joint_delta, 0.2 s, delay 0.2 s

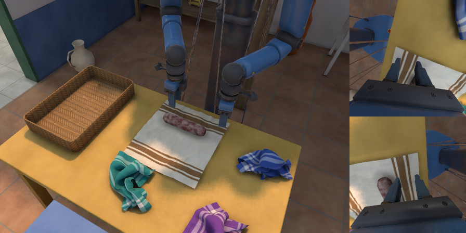R joints -32 -18 112 0 -95 -58, 286 -84 56, 0 0 -100, -100 0 0, 38. L joints -21 -21 115 0 -95 -58, 292 136 59, 0 1 -100, 98 19 0, 39. Torso joints 763. Base. Camera 1006 291 810, -61 -32 -72, -48 88 2

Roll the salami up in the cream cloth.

R506481481500538494500 L396502460502541497497 B500500500
